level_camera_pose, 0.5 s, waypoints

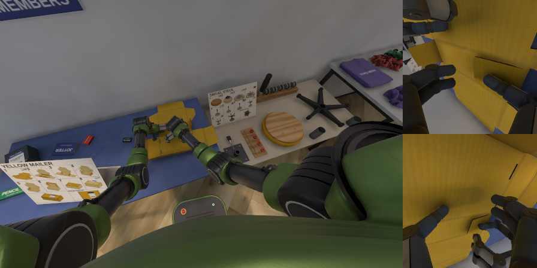R -185 868 454, -45 89 0, -77 -38 -52, 69, tips 0 -44 143, 12 42 144, -12 43 144. L -242 873 524, 63 70 34, -74 67 1, 41, tips 0 29 129, 12 -29 131, -12 -29 131. Base. Camera 903, 0 87 49, 100 0 0
R454717364455589500423462448069t500500500i500500500m500500500 L439718381563570534426567501041t500500500i500500500m500500500 B500500500

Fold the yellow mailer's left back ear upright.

R455720363454589498424459449084t500485500 L432708379563570534426567501043t500502501
